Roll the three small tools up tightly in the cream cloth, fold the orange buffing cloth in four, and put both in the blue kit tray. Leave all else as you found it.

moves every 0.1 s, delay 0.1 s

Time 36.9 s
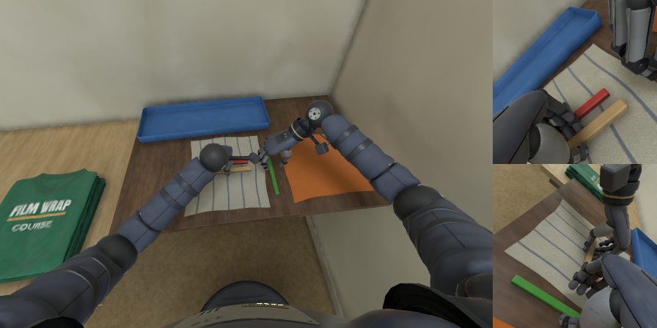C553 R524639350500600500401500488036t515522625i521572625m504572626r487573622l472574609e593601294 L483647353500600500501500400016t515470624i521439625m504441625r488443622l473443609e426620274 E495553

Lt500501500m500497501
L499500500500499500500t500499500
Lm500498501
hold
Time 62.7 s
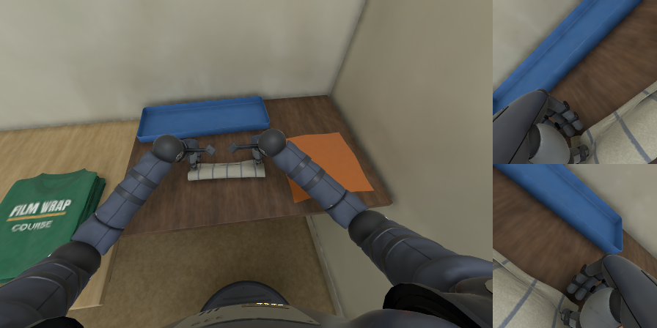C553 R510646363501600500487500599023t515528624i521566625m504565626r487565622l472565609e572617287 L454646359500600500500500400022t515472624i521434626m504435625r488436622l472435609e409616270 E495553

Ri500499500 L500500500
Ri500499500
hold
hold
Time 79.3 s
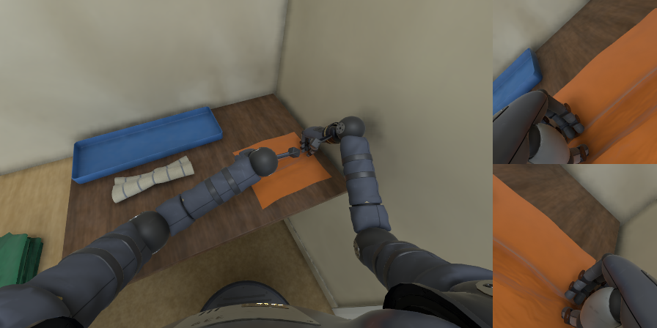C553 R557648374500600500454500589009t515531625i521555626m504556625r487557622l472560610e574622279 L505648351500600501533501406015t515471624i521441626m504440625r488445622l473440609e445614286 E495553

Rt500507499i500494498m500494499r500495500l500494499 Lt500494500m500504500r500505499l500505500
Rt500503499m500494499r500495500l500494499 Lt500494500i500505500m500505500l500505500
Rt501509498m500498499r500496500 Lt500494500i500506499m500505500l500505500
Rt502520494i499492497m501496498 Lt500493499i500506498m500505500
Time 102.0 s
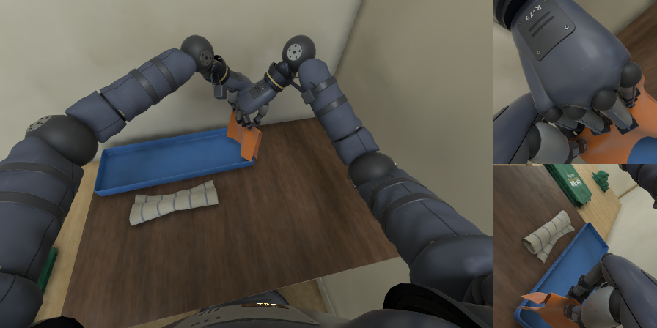C553 R503603360494599516407500463000t513536625i520550625m505551625r487548622l472549609e568592310 L495603380494598516407500463000t516463624i522448626m504448625r488453622l472451610e420566309 E495553

R495503513500505500500 L499503515500505500500
R494504518500506500500 L498504520500506500500
R494504521500506500500 L497505522500506500500
R494504519500506500500 L498504521500506500500
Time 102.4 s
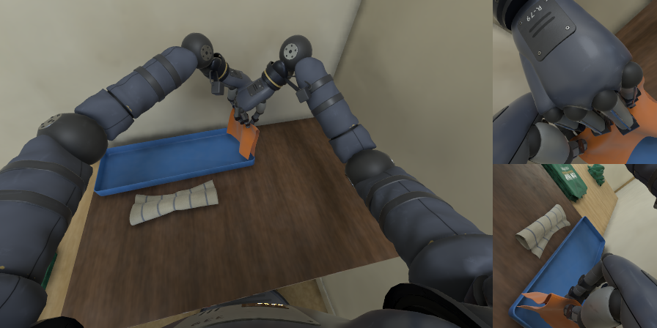C553 R501604365495599516405500468000t513536625i520550625m505551625r487548622l472549609e566591312 L495604385495598516405500468000t516463624i522448626m504448625r488453622l472451610e426566311 E495553

R494505515501505500500e496492505 L498505517500505500500
R494511508501503499500e502495502 L496512509501503499500
R494519502501502497500e501501500 L494520502502501497500
R489523498501501496500 L487523498501500496500
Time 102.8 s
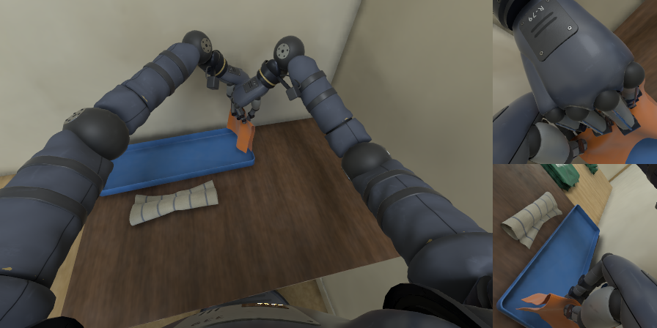C553 R499608372496599517403501475000t513536625i520550625m505551625r487548622l472549609e564588313 L494607392497599517403501475000t516463624i522448626m504448625r488453622l472451610e434565312 E495553

R482523496501500496500 L482523497501500496500
R478521495501500497500 L478521495501500497500
R477519493501500497500 L477519494501500497500
R477517493502500496500 L476517493501500496500
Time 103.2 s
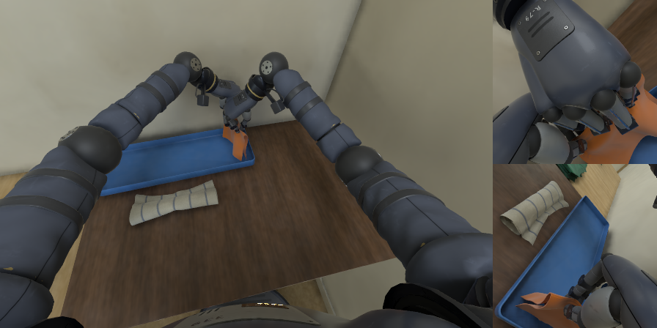C553 R492617371502598518403507476000t513536625i520550625m505551625r487548622l472549609e560590313 L487617391502598518403506476000t516463624i522448626m504448625r488453622l472451610e427573309 E495553

R476517493502500496500 L476518493501500496500
R476518494501500497500 L476518494501500496500e480512489
R477518494501500497500 L477519494501500496500
R478519494501500496500 L478520494501500497500
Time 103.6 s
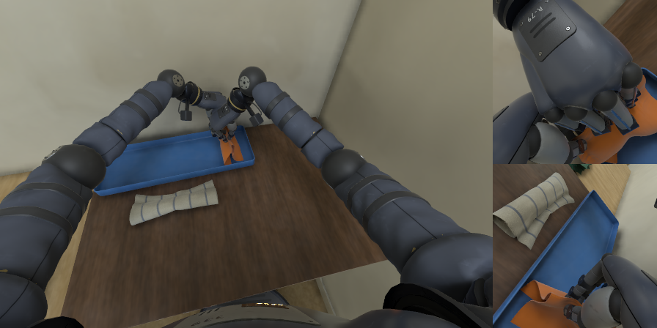C553 R482626368508598520404513476000t513536625i520550625m505551625r487548622l472549609e552592312 L476625388508598520404513476000t516463624i522448626m504448625r488453622l472451610e417580304 E495553

R478521493501500496500 L478521494501500497500
R479521494501500497500 L478521495501500496500
R479521494501500497500e486495501 L479522495501500496500
R478519494501500497500e487489504 L478520494501500496500
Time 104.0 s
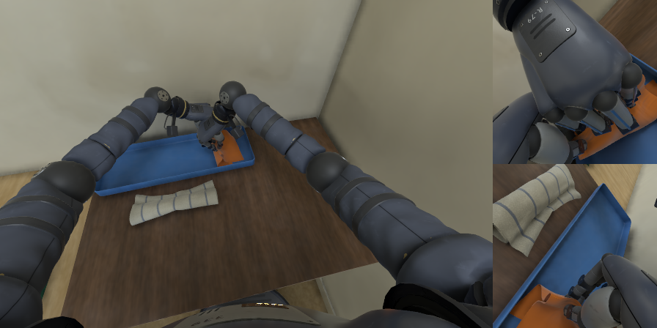C553 R472635365513597521405518476000t513536625i520550625m505551625r487548622l472549609e544593311 L467634386513597521405518476000t516463624i522448626m504448626r488453622l472451610e411586299 E495553

R478517494501500497500e483487504 L477518494501500497500
R479513494501500496500e482487501 L479514495501500497500
R483508495502500497500e483490502 L483509495501500497500
R491504497e491495501 L490504497500500498500
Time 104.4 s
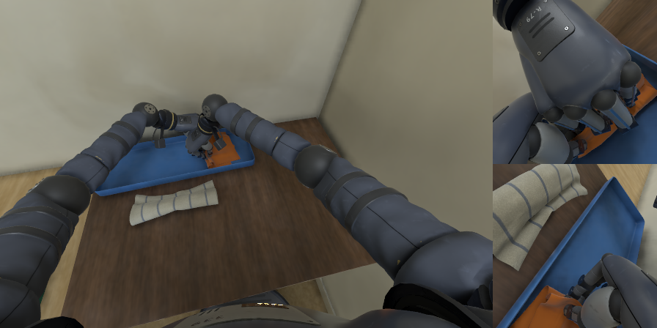C553 R463643363519596522406524476000t513536625i520550625m505551625r487548622l472549609e536587312 L457642384519596523406524476000t516463624i522448626m504448626r488453622l472451610e408591294 E495553

R498501499500500500500e497498500
R501500500
hold
L500500500
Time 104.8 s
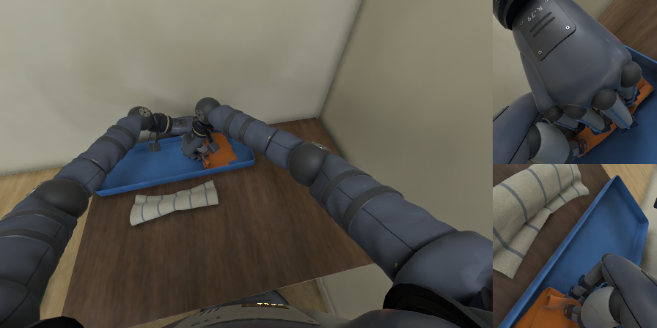C553 R460644362520595523406526476000t513536625i520550625m505551625r487548622l472549609e534586312 L455644383520595523406526476000t516463624i522448626m504448626r488453622l472451610e407592293 E495553

hold
R499500499500501500500 L500500500500501500500
R497500499500503500500 L500500500500503500500
R494500499500504500500e497495502 L499500499501504500500
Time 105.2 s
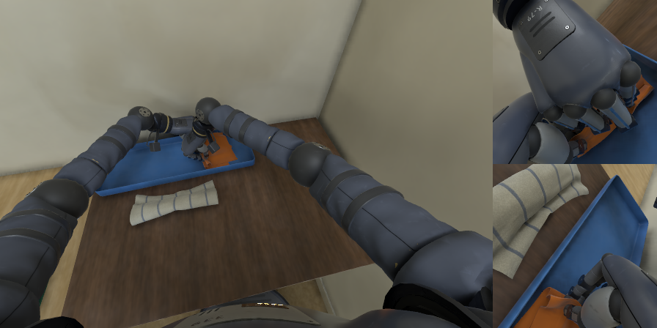C553 R460644362520595523406525477000t513536625i520550625m505551625r487548622l472549609e534586312 L455644383521595523406526477000t516463624i522448626m504448626r488453622l472451610e407592294 E495553

R491500498500505500500e495493502 L497500499500504500500
R489499497500505500500e493494501 L496500499500504500500
R488499497500504500500e491495499 L498499499500505500500
R490499498500504500500e492495499 L498500499500505500500
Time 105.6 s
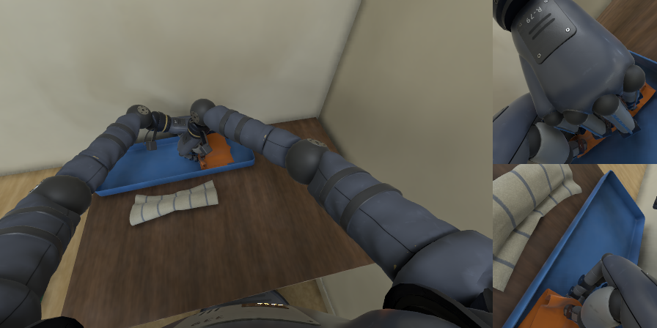C553 R457644361522595521405525483000t513536625i520550625m505551625r487547622l472549609e531583312 L454644382522595522405526483000t516463624i522448626m504448626r488453622l472451610e408591295 E495553

R493499499501505500500e495495501 L499499499500504500500
R495500499501504500500e497496501 L499500499500503500500
L499500500500502500500
hold
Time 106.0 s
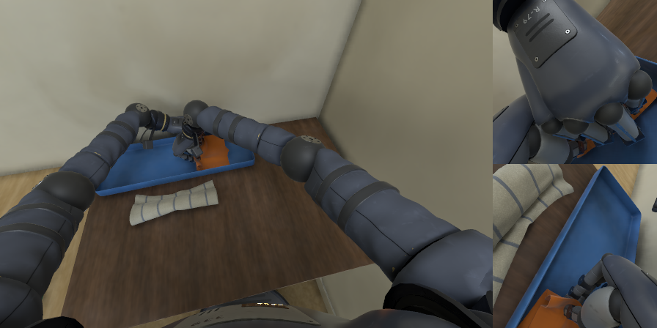C553 R454644361523595520404526489000t513536625i520550625m505551625r487547622l472549609e529581312 L453643382523595520404526488000t516463624i522448626m504448626r488453622l472451610e410590296 E495553

hold
hold
Rt503516494i501493497m500499499r500504501l499504501 Lt501485494i498506497m500502498r499496500l499496500
Rt502502498i501507500m499509500r499514501l500509501 Lt500499498i499494499m500492499r499487501l498489501
Rt502491500i501516501m499515500r500516500l500521501 Lt499510500i499483501m500489499r499482501l500482500
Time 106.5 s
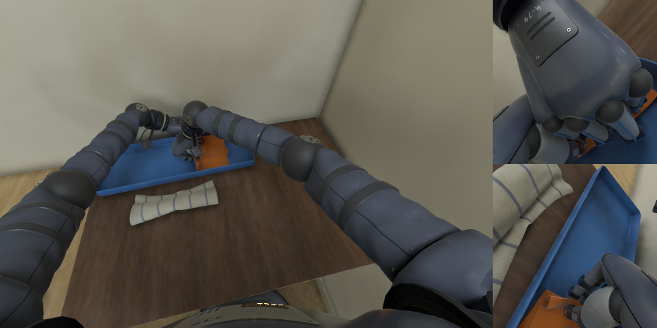C553 R453644361523595520404526490000t513536625i520550625m505551625r487548622l472550609e529581312 L453643382524595520404526489000t516463624i522447626m504448626r487452622l472450610e411589297 E495553

Rt501488500i500518499m500516500l500517500 Lt500513501i500485500m500487500r500482501l501483499
Ri500514500r501508499l501508499 Lt500512501m500489501r501490499
Rt500495500i500506499m500504500r500506500l501504499 Lt500505500i500498499m500494500
Rt500499500i500501500 Lm500498500
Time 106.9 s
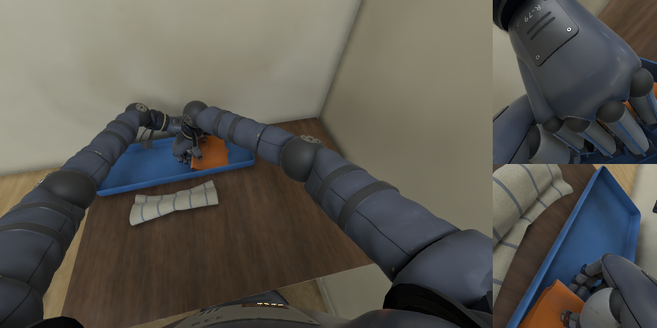C553 R453644361523595520404526490027t515526624i521567625m504568625r487564622l472569610e529581312 L453643382524595520404526489026t515473624i521432625m504434625r487432622l472431609e411589297 E495553

L500500499
R497499498500499500500r500501500 L495500498500499500500
R493499495500498500500 L488499496500498500500
R490498495500497500500e491493500 L483498495500497500500
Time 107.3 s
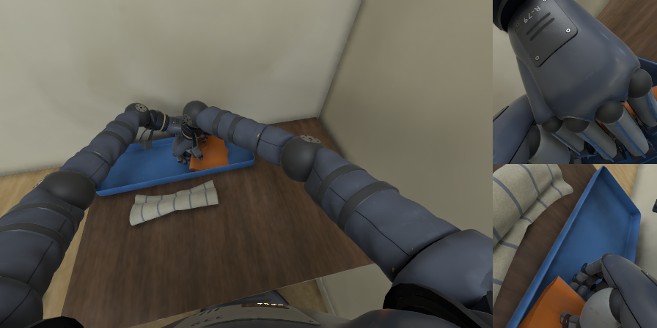C553 R453644360523595520404526489029t515525624i521568625m504569625r487568622l473571609e528581312 L452643382523595520404526489028t515475624i521432625m504431625r487431621l472430609e410590296 E495553

R489497496500496500500e488491500 L482497495500496500500
R490493498500496500500e490490499 L483494495500496501500
R492489498500496502500e496489503 L485489496499496502500
R494479499499496505500e507485507 L488480497499496505500
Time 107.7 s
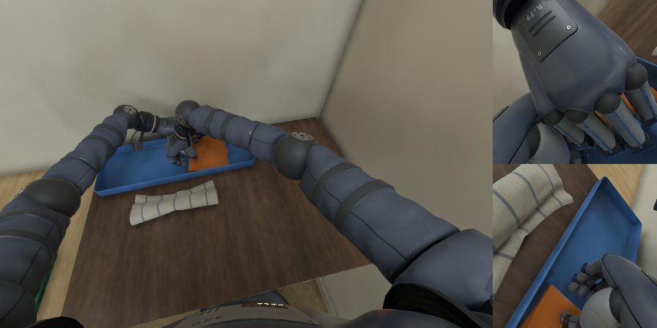C553 R448642359522595521405526484029t515525624i521568625m504569625r487569622l473571609e524578312 L445642380522595522405525484028t515475624i521432625m504431625r487431621l472430609e403590292 E495553

R499472499498497508500e518487511 L490472497498497508500
R513472500496497510500e534493514 L483473494496497510500
R529476502494497511500t500496500i500504500m500504500r500504500l500504500e547496515 L476478490494496511500t500504500i500495500m500496500r500496500l500495500
R539480501495499510500t500493500i500507500m500507500r500507500l500507500e556497513 L477485486494491507500t500513500i500487500m500487500r500488500l500489500
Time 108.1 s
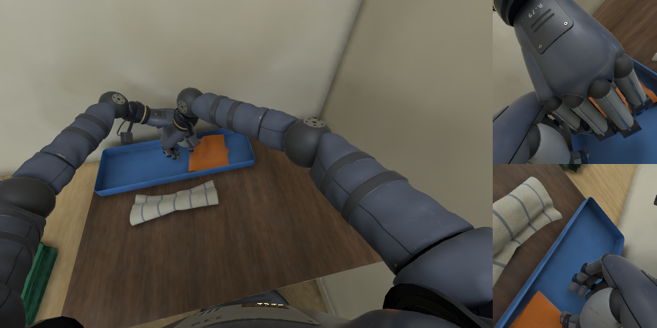C553 R448632358510598519404515478029t515525624i521568625m504569625r487569622l473571609e532573316 L438632378510598519404514478028t515475624i521432625m504431625r487431621l472430609e395584290 E495553

R542483498497501507500 L483491482496485501500t500519500i500481500m500481500r500486501l500483500
R544486501498503506500 L488495475498482499500r500486500
R545486507498503505500 L492495471498481499500r500491500e469493465
R546488514499503505500 L499498469498481499500t500503500
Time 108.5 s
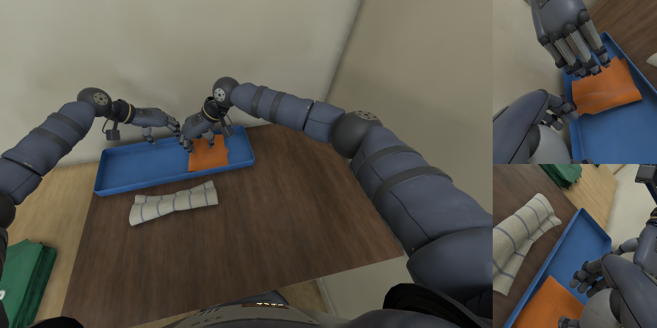C553 R465624358498599515402501478042t515519624i521575625m504575625r487576622l473578609e557573319 L429627370501599514409507458063t515492624i521414625m504414625r487416622l472413609e383581280 E495553

R546491520499503505500 L506500468498482498500
R544493522498503505500 L510501469498482498500
R541492522498503505500e525500494 L512501470497481499500
R534494518499503505500e520498496 L512501470497481499500
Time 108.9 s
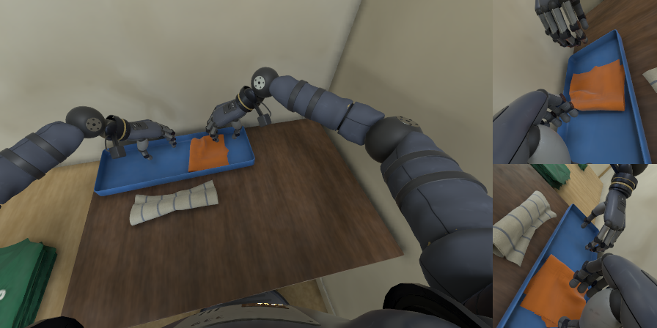C553 R483620365492599514402494482042t515518624i521575625m504576625r487576622l473578609e573574317 L430627357500599512423507437068t515495624i521412625m504412625r487412622l472411609e373578267 E495553

R525495513499502505500 L512501470498481498500
R514498507 L512501469498482498500
R505500503500501501500 L512501470498482499500
L511501471498481499500
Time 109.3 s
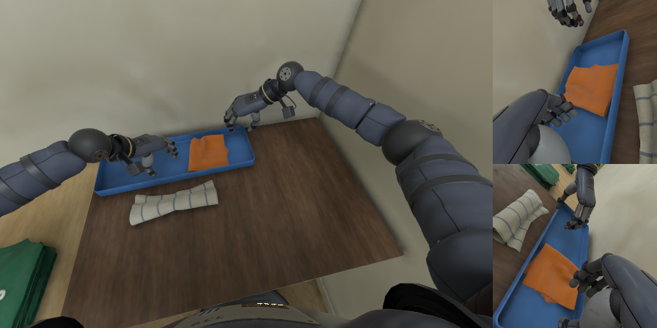C553 R496617372485598512402486486042t515518624i521575625m504576625r487576622l473578609e580574315 L436627342499600508447506416068t515495624i521412625m504412625r487412622l472411609e369577259 E495553

L511501471497481499500
L511502471497481499500
L512504471498481499500
L510507475498481499500
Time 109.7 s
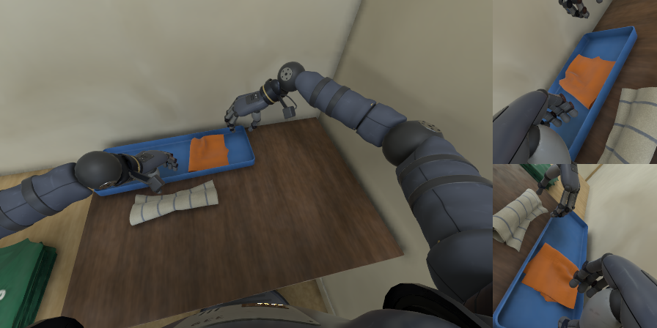C553 R497617372484598512402486487042t515518624i521575625m504576625r487576622l473578609e581574315 L441628329498600504473504404068t515495624i521412625m504412625r487412622l472411609e369580255 E495553

L508510481498482499500
L505513489498482499500
L502513495498482499500
L501508498498489499500
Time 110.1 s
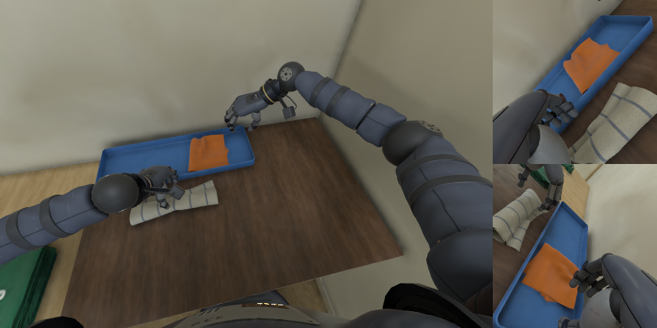C553 R497617372484598512402486487042t515518624i521575625m504576625r487576622l473578609e580574315 L444632320499600502502502400068t515495624i521412625m504412625r487412622l472411609e373587256 E495553

L500503500499496500500
R500499499
hold
Lt500495500i500505500m500503500r500503500l500503500
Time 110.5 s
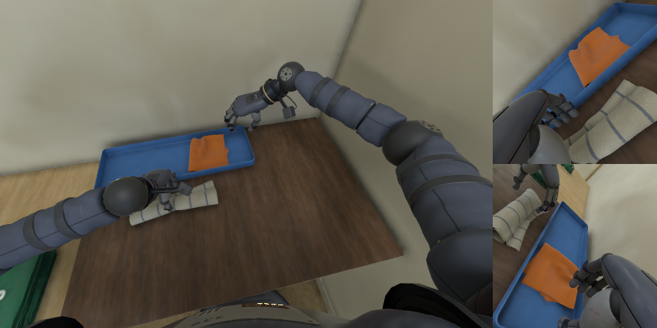C553 R496617372484598512402486487042t515518624i521575625m504576625r487576622l473578609e580574315 L444634320500600500512500401068t515495624i521412625m504412625r487412622l472411609e375591257 E495553

L501506499501500500500i500503500m500501500r500504500
L501513498t500491500i500505500m500502500
L501519498502499500500t500499500i500501500
L501522498503499500500t500495500i500504500m500502500e502506495
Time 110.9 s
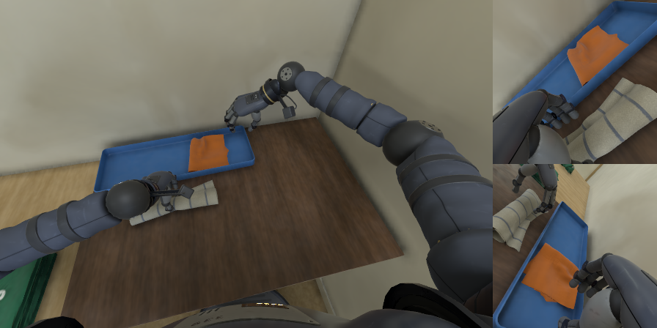C553 R496617372484598512402486487042t515518624i521575625m504576625r487576622l473578609e580574315 L444637319500600501512501401060t515489624i521416625m504413625r487415622l473414609e375592256 E495553

L500521499t500502500i500500501m500503500
R500500500 L499518500i500499500
L500514500
L500510500
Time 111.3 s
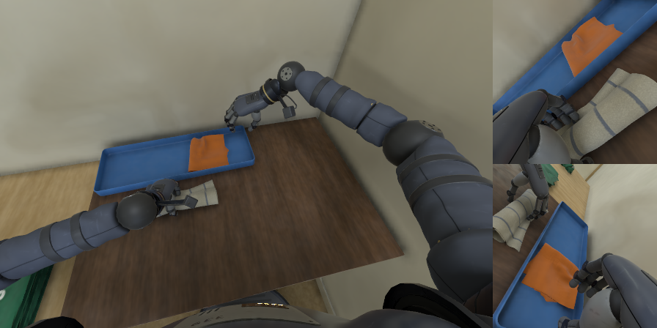C553 R497617372484598512402486487042t515518624i521575625m504576625r487576622l473578609e581574315 L445646319500600503513503401057t515488624i521417626m504416625r487416622l473414609e376594254 E495553

L501505499
L500503499t500496500i500504500m500503500r500503500l500505500
L500503501t501488500i500512500m500512500r500512500l500513500
L499503502i500512500m500512500r500512500l500513500
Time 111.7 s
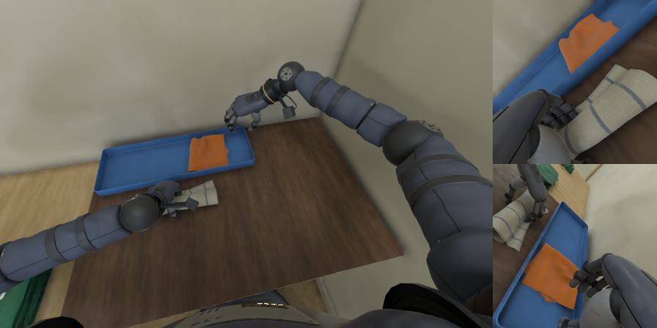C553 R496617372484598512402486487042t515518624i521575625m504576625r487576622l473578609e580574315 L445648319500600503513503401056t514489624i521417625m504417625r487416622l473416609e376595254 E495553

L499503504t501488500i500512500m500512500r500512500l500512500
L498503504t501489500m500505500r500506500l500505500
L499503504t500490500m500505500r500506500l500504500
L499503504t500499500i500501500m500501500r500506500l500504500
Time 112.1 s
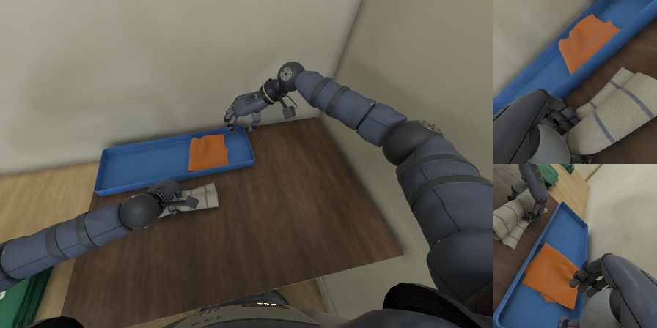C553 R496617372484598512402486487042t515518624i521575625m504576625r487576622l473578609e580574315 L445648320500600503513503401034t515481624i521431625m504431625r487431622l473431609e377595255 E495553

L498503504t501494499i500504500m500503500r500507500l500506500
L498503504t501489498i500508499m500505499r500506500
L498503504t501485497i500508498
L499503504t501485497i500507498m500504499l500502500
